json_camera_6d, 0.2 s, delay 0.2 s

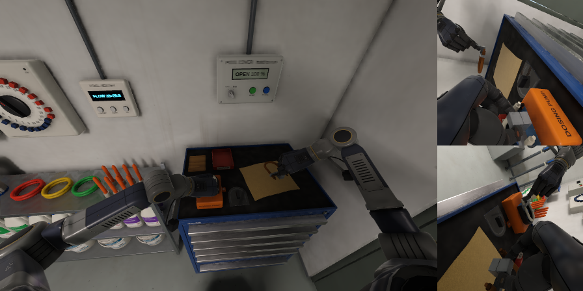R 264 115 604, -14 47 87, -94 20 -26, 9, tips 15 29 124, 16 60 125, 7 45 62, -10 42 56, -22 42 51. L -40 182 579, 2 33 94, -100 8 -1, 8, tips 16 -30 124, 16 -62 125, 6 -45 63, -10 -42 56, -22 -42 51. Base. Camera 598, 0 -79 -62
{"right": {"position": [0.264, 0.115, 0.604], "rotation": [0.297, 0.859, -0.418, -0.944, 0.200, -0.261], "gripper": 0.009, "thumb": [0.015, 0.029, 0.124], "index": [0.016, 0.060, 0.125], "middle": [0.007, 0.045, 0.062], "ring": [-0.010, 0.042, 0.056], "little": [-0.022, 0.042, 0.051]}, "left": {"position": [-0.040, 0.182, 0.579], "rotation": [0.078, 0.941, -0.330, -0.997, 0.081, -0.005], "gripper": 0.008, "thumb": [0.016, -0.030, 0.124], "index": [0.016, -0.062, 0.125], "middle": [0.006, -0.045, 0.063], "ring": [-0.010, -0.042, 0.056], "little": [-0.022, -0.042, 0.051]}, "base": [0.000, 0.000, 0.000]}

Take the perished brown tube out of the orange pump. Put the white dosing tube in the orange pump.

{"right": {"position": [0.264, 0.114, 0.604], "rotation": [0.297, 0.859, -0.418, -0.944, 0.200, -0.261], "gripper": 0.000, "thumb": [0.016, 0.046, 0.119], "index": [0.019, 0.042, 0.119], "middle": [0.007, 0.045, 0.062], "ring": [-0.010, 0.042, 0.056], "little": [-0.022, 0.042, 0.051]}, "left": {"position": [-0.038, 0.182, 0.582], "rotation": [0.089, 0.935, -0.344, -0.996, 0.079, -0.044], "gripper": 0.000, "thumb": [0.016, -0.046, 0.119], "index": [0.018, -0.046, 0.119], "middle": [0.006, -0.045, 0.063], "ring": [-0.011, -0.042, 0.056], "little": [-0.022, -0.042, 0.051]}, "base": [0.000, 0.000, 0.000]}
